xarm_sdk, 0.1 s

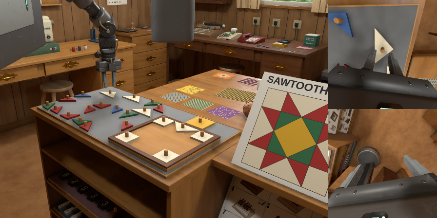R 425 -435 1302, 0 0 -100, 0 -100 0, 110. L 196 792 865, 0 0 -100, 86 51 0, 32. Base. Camera 416 -657 1318, 3 93 -37, 100 -3 0
right.set_servo_cartesian([425.1, -434.7, 1301.9, -180.0, 0.0, 0.0])
right.set_gripper_position(850)
left.set_servo_cartesian([195.8, 792.1, 864.9, -179.9, -0.3, 120.9])
left.set_gripper_position(251)
base.move(0.0, 0.0, 0.0)

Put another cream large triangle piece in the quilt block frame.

right.set_servo_cartesian([425.4, -434.4, 1301.8, -180.0, 0.0, 0.0])
left.set_servo_cartesian([195.9, 793.2, 846.7, -179.9, -0.3, 120.9])
